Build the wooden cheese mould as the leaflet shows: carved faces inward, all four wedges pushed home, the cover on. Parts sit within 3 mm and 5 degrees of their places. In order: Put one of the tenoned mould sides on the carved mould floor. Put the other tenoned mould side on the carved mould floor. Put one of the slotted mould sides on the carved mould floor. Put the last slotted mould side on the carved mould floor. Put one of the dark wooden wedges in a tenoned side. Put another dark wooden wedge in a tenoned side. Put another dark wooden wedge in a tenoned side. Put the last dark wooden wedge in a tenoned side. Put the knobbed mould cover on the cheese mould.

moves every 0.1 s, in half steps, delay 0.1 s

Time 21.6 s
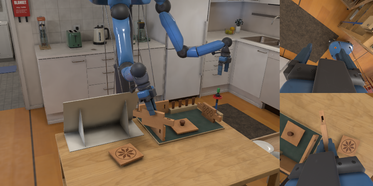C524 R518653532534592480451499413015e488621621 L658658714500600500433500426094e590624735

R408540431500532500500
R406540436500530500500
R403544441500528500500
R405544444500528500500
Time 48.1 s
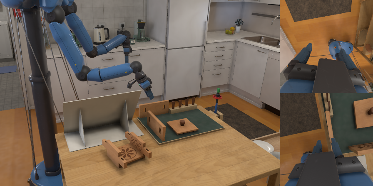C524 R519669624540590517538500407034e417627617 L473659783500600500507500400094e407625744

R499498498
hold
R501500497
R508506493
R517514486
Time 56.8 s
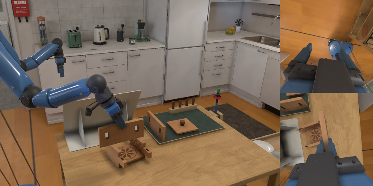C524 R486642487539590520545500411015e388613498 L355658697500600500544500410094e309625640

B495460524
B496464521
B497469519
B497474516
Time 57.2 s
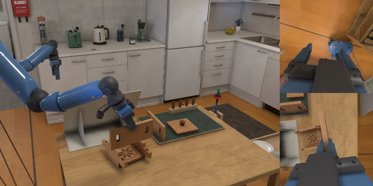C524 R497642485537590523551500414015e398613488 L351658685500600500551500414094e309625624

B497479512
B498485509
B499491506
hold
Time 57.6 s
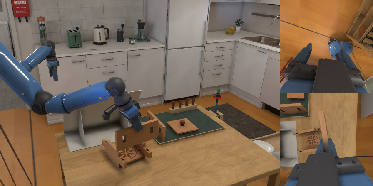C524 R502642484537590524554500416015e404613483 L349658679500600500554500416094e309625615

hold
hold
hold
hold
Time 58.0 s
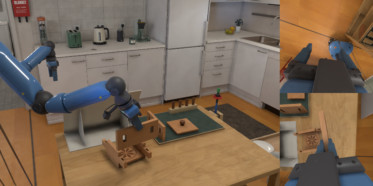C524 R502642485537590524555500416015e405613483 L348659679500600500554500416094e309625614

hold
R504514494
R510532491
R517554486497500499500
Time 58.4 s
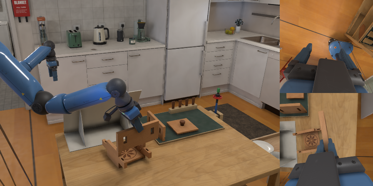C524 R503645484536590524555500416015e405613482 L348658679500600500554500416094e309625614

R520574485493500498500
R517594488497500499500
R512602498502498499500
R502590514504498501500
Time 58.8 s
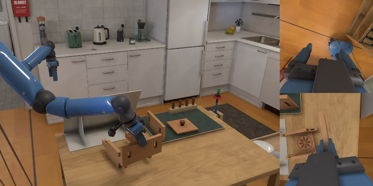C524 R507663482537590523555499417015e406611482 L348659679500600500554500416094e309625614

R492570528
R486552530
R487538525
R494528513
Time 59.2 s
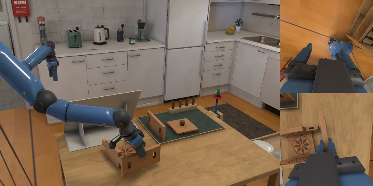C524 R505678487536590525556500417015e406612483 L348659679500600500554500416094e309625614

R497522503
R498512501
hold
hold
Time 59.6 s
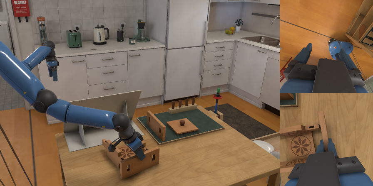C524 R505682488536590525556500417015e406612484 L348659679500600500554500416094e309625614

hold
hold
hold
R498502501
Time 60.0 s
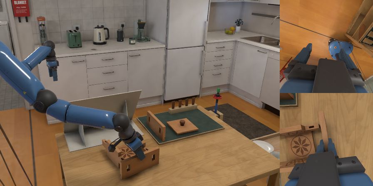C524 R505682488536590525556500417015e406612484 L348659679500600500554500416094e309625614

R499506503
R497506505
R496502508
R493502511
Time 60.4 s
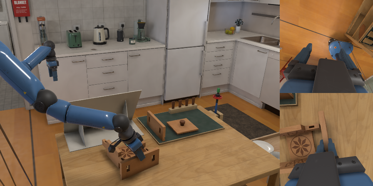C524 R505684489536590524556500417015e406612484 L348659679500600500554500416094e309625614

R490502514
R488502514
R488500516
R487500519
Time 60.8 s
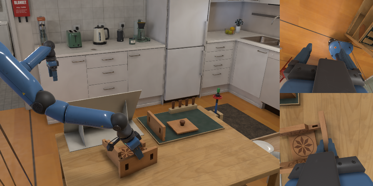C524 R502684492536590524556500417015e404614486 L348659679500600500554500416094e309625614

R485500524
R483500526
R481500527
R483500524
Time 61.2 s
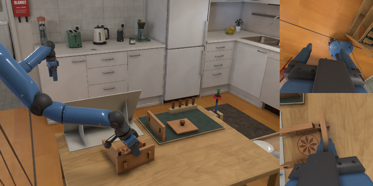C524 R499684497536590524556500417015e400617488 L348659679500600500554500416094e309625614

R485498519
R491498511
hold
hold
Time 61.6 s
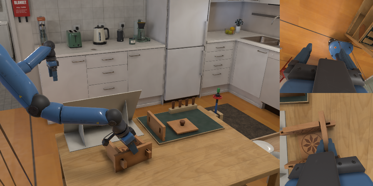C524 R496684500536590524556500417015e396619490 L348659679500600500554500416094e309625614

R500500500500500500515
hold
hold
hold
hold
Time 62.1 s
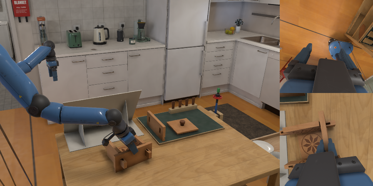C524 R496684500536590524556500417022e396619490 L348659679500600500554500416094e309625614

hold
hold
hold
R500480500500500500504
R500462500500498500500
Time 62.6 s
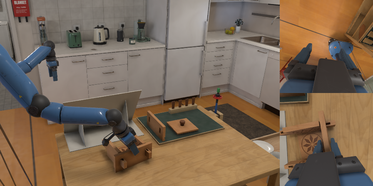C524 R496683500536590525556500417034e396619490 L348659679500600500554500416094e309625614

R501452497492490496500
R501450496480482492500
R501454496471476488500
R501462497465472488500
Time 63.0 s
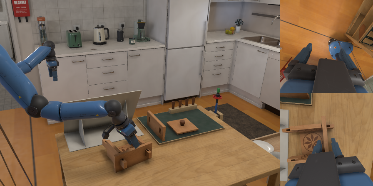C524 R497673500538590519563489423034e395620490 L348659679500600500554500416094e309625614

R501466496461470489500
R503466495463466491500
R504466494469462495500
R508466493473458496500
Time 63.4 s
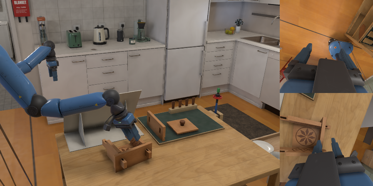C524 R497665499543590504578466448034e393621493 L348659679500600500554500416094e309625614

R515468489476456497500
R522474484477456499500
R527480481479456498500
R529482478480456498500
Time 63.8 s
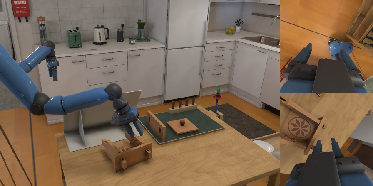C524 R501658496543590502589458484034e396619493 L348659679500600500554500416094e309625614

R526484477481458500500
R526486475481462500500
R522488476482470497500
R519488479484478497500
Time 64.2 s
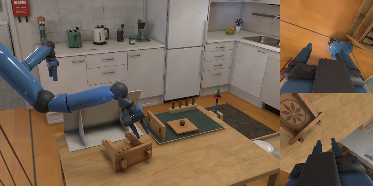C524 R507655491543590502588457518034e402615491 L348659679500600500554500416094e309625614

R513490483487484498500
R508494487492490501500
R504498494496496499500
hold
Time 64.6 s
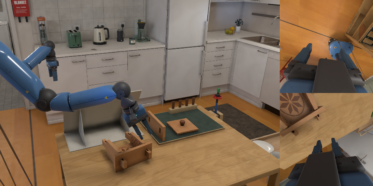C524 R510654488544590499586458531034e405613490 L348659679500600500554500416094e309625614

R500498500500500500500
hold
hold
B501505497
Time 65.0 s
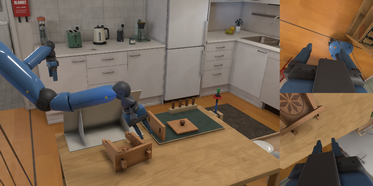C524 R510654488544590499585458531034e405613490 L348659679500600500554500416094e309625614

R500500500 B502512493
B504521487
B506529482
B508537477
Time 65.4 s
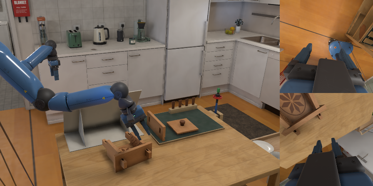C524 R507654487544590498586458528034e402613493 L351658683500600501551501414094e309625619

B509543473
B511550469
B512555466
B513559463
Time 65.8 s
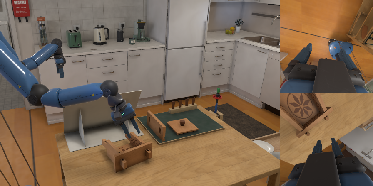C524 R495654489544590494588458521034e393613503 L357658699500600500543500410094e310625636

B514562461
B515565459
B515566458
B515566458
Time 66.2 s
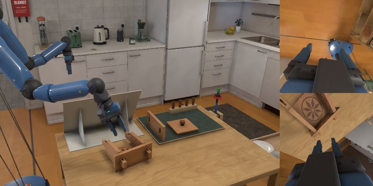C524 R480654493543590489590458510034e380613519 L369658718500600500532500405094e314625661

B515565459
B514563460
B513560462
B512556465
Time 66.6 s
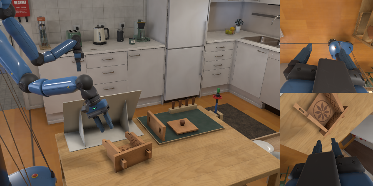C524 R465653499541590483591458498034e369613537 L383659736500600500520500402094e322625687

B511551468
B510545472
B508538476
B506531481
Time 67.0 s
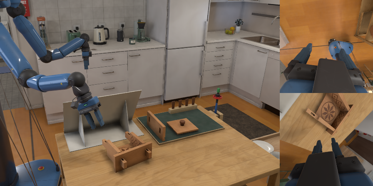C524 R454653505539590479590458490034e362613553 L395659749500600500510500401094e330625707

B504523486
B503514491
B501506496
B502501500
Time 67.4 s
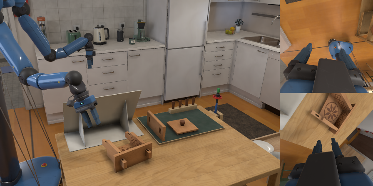C524 R450653508538590478590458486034e360613560 L401659754500600500506500400094e335625715

B504500501
B508500502
B511501504
B515502505
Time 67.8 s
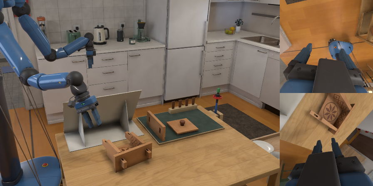C524 R453654508539590478590458486034e361613561 L402658753500600500507500400094e337625716

B518502506
B520502507
B523502508
B525502508
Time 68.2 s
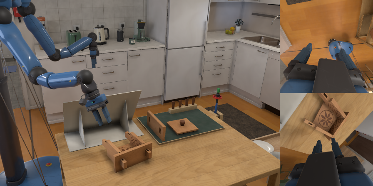C524 R464654514539590479590458488034e371613564 L409659758500600500509500400094e343625718

B527502509
B529503509
B532504510
B533504511
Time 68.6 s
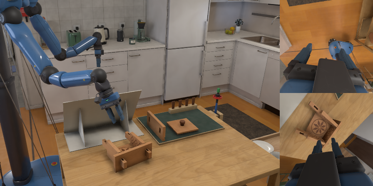C524 R480654520539590480590458491034e385613568 L418658763500600500512500401094e353625721

B534503511
B534503511
B534503511
B534503511
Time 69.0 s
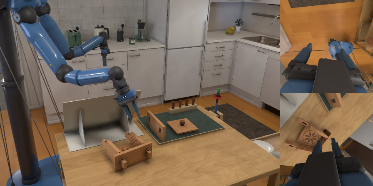C524 R499654530540590481591458494034e402613574 L429659770500600500515500401094e365625726

B534504511
B534504511
B533503511
B532503511
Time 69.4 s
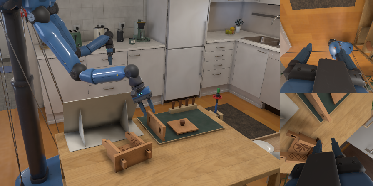C524 R518654540541590483591458497034e419613581 L439658778500600500519500402094e377625732

B530503510
B528503509
B525502508
B523502508
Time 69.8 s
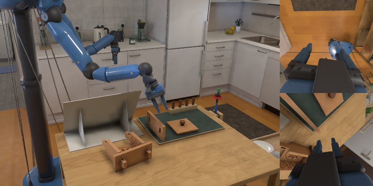C524 R534654549541590484591458500034e435613587 L448659785500600500522500402094e388625737

B521502507
B518502506
B515501505
B512501504
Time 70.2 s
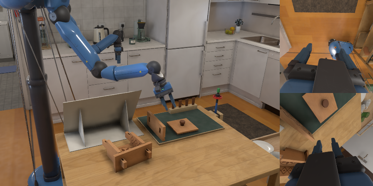C524 R545654556541590485591458502034e445613592 L454659789500600500524500403094e395625740

B509501503
B505501502
hold
hold
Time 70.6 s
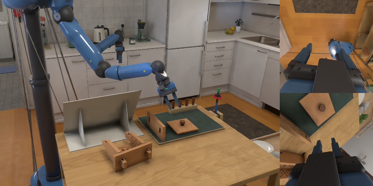C524 R549654558541590485591458502034e450613594 L456659791500600500524500403094e398625742

hold
hold
hold
hold
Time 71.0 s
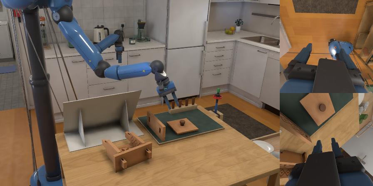C524 R548653558542590485591458502034e450613594 L456658791500600500524500403094e398625742

R486500502501498502500
R470498503501496504500
R453498505504492511500
R442502504505486522500
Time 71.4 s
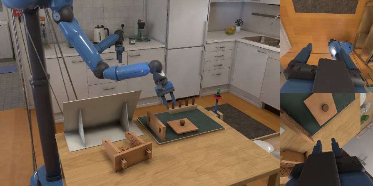C524 R544654559540591487592461504034e448614594 L456659791500600500524500403094e398625742

R439508505509478527500
R437516506512474530500
R441526506515472533500
R449536510517472532500
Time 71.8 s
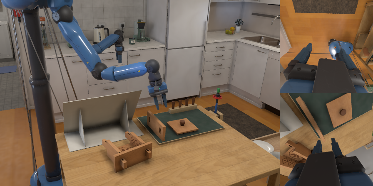C524 R530656560521598498596479518034e446615592 L456659791500600500524500403094e398625742

R461540510517474528500
R473540509519478526500
R485536507517484522500
R494534506514488517500
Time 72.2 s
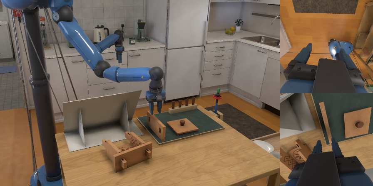C524 R523665562499599514594496535034e450611588 L456659791500600500524500403094e398625742

R497528503507492510500
R498522501504494505500
R498512501
hold
